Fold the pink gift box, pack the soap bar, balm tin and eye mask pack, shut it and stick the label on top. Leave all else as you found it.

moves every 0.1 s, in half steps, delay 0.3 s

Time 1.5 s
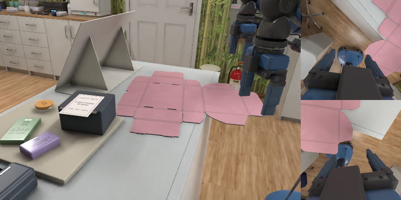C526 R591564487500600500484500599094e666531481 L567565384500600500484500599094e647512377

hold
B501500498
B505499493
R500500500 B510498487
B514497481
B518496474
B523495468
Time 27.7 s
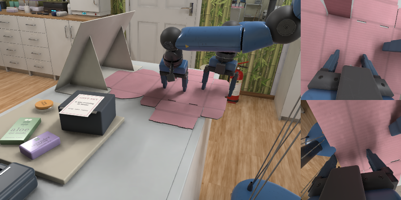C526 R568594467494600502411494545094e646531493 L527592471515590541594500465069e589522416

R483494504468498515500
R483494504470498515500
R482494500483490512500
R480492497497482512500
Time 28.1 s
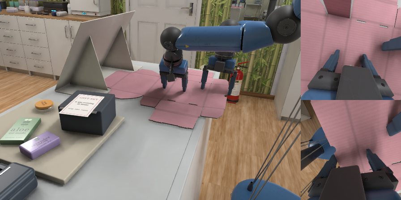C526 R567593467490598485410497543094e650532496 L527592470514590541594501466069e589522416

R481484495506482518500
R484476498510486525500
R485464501511494530500
R485458504510500527500
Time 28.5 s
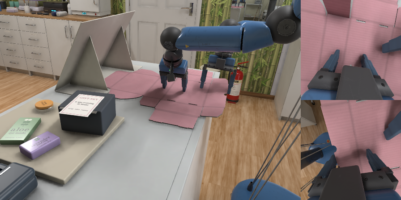C526 R566592466485596477406493535094e652532497 L527592470514590540594501466069e589522416

R480456507504502517500
R475460510499504504500
R467470519495506488500
R461478526491506479500
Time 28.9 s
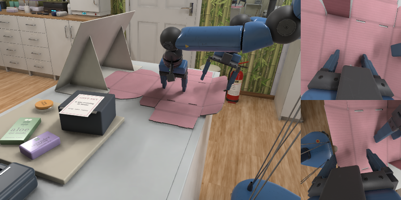C526 R564584466467593483408473530094e659533498 L527592470514590540594500466069e589522416

R451486533492504475500
R443492540493502478500
R441498541497502487500
R443504540
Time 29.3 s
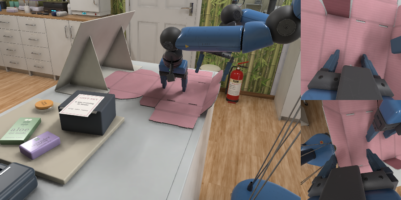C526 R559578470477595479407485534094e652532497 L527592470514590541594501466069e589522416

R450512535
R457520533
R464524528
R472526524
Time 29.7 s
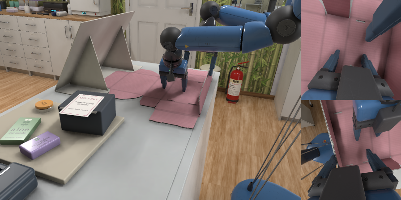C526 R548578477485596476407495535094e636528497 L527592470514590540594500466069e590522415

R479526518
R484524515
R488524516
R488526516503498503500
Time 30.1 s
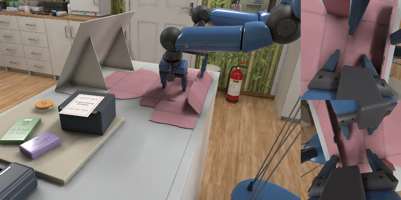C526 R541583482486596476407495536094e629525499 L527592470514590541594500466069e589522416

R490524516
hold
R492520515
R499518512
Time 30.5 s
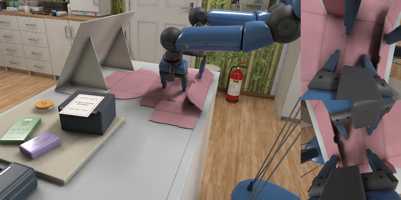C526 R540584482487596475407497536094e627524499 L527592470514590541594501466069e589521416

R528518505
R562520492
R582518483
R577510480
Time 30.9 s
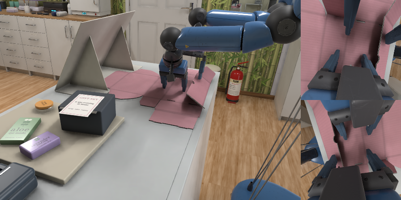C526 R542585482486596476407496536094e629526499 L527592470514590541594500466069e589522416

R547506485
hold
hold
hold
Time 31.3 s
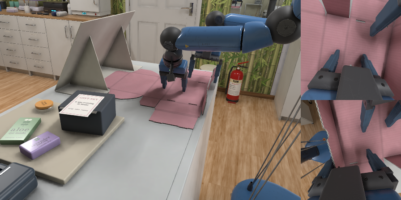C526 R558587479485596477407494535094e645531498 L527592470514590540594500466069e589522416

hold
hold
R498502500
hold
hold
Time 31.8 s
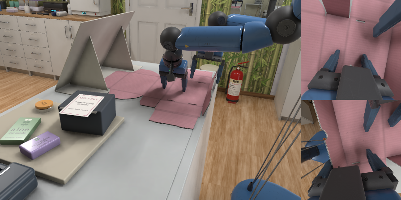C526 R558587479485596477406494535094e646531498 L527592470514590540594500466069e590522416

R498502501
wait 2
R510504525501500496480
R523508551501500494461
R528508562504500493500
R528508562504500493500
R524508561504500493500
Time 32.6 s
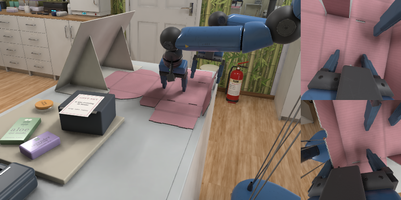C526 R559587481486596477406494535094e646531499 L527592470514590540594500466069e589522416

R518508560504500493500
R495506544
R474504524
R460502511500500498500
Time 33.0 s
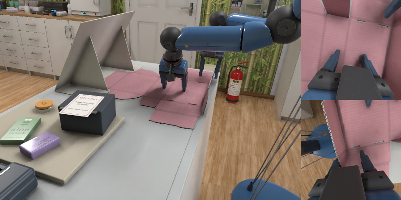C526 R566589494491597480406498535055e650532501 L527592470514590540594500466069e589522416

R456500504
R452500495
R450500486
R455500475
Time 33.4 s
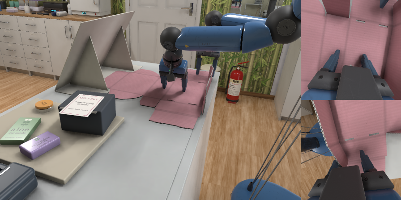C526 R562589501493598480406500535055e645531502 L527592470514590540594500466069e589522416

R461500466
R471502460
R480502456
R493502451
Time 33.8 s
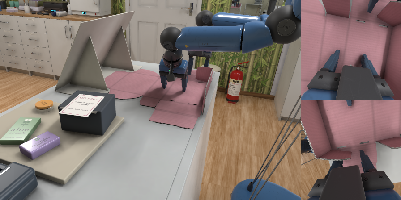C526 R553589498493598480406500535055e636528502 L527592470514590540594500466069e589522415

R504502450
R518502451
R527502457
R519502474
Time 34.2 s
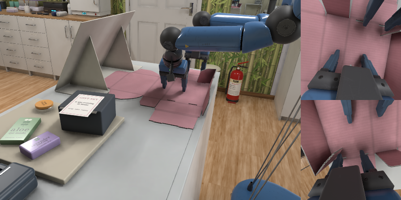C526 R549589487493598481406500535055e633527499 L527592470514590540594500466069e589522415

R500500492
R473494508
R454488513 L507522498
R465492510 L507508498
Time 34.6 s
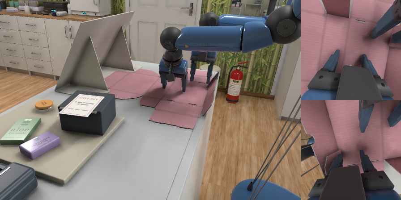C526 R554589480492598481406500535055e637529498 L527592470514590540594500466069e589522416

R483498502500506500520 L506488491498502500481
R483500496499536504500 L500460465498502501500
R471496491498566508539 L492434438495502503460
R466496488496580507500 L491426426493502502500
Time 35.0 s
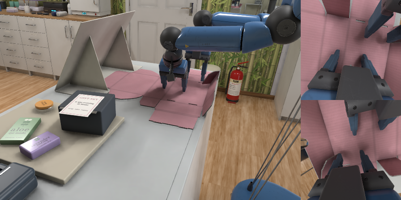C526 R547587482493598480406500535055e631527498 L527592470515591540594500466070e591523415

R462496487496582507500 L490426423493502502462
R461498491498582508500 L494432422494500501500
R459500490498582508500 L503440420494500501480
R459502490496582507500 L533460424493502502500
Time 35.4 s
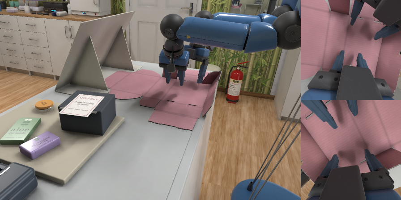C526 R542587480482597484429498570091e632527497 L526580459513592537594500465034e593524411

R463504491496582509500 L563480429493502502500
R479516493496582509500 L582498433494500501500
R491526496496578507500 L589506437494500501500
R498526500499548506500 L590508442493502502500
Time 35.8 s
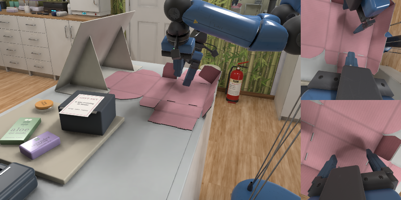C526 R533587478471596497483497598094e628525493 L528567442512594533594501465000e598527405

R498518500500516502500 L588510443493502504500
R501518502 L588512443495500505500
R500518502500500500500 L581510447495500505500
R501524502 L549506467
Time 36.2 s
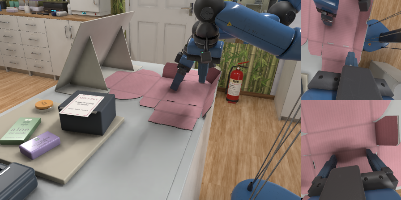C526 R529591476468594512534500594094e624523489 L546568429510595529594501465000e617532400

R501530502 L515504489
hold
hold
hold
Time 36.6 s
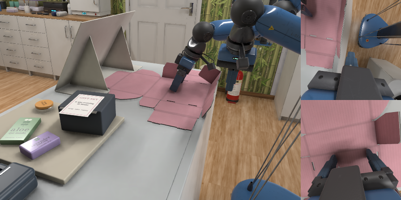C526 R529592476467593512535500594094e623522489 L563569418506597525594504465000e636533397

hold
R501530502
hold
L491502502
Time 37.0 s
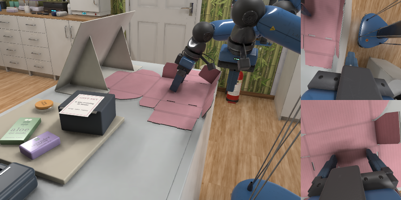C526 R529592476467594512535500594094e624522489 L563570418506597525594503465000e636533397

L487504501
L487504501
hold
L494502501
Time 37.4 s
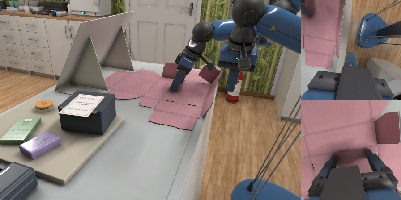C526 R529592476467594512535500594094e623522489 L563569418506597525594503465000e635533397

hold
hold
L490522500499500498500
L482554498
L479576495499500496500
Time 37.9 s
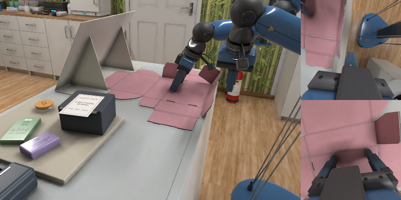C526 R529592476467594512535500594094e623522489 L562570418506597525594503465000e635533397

L477580494499500496500
L467564502
L454540512
L445520514
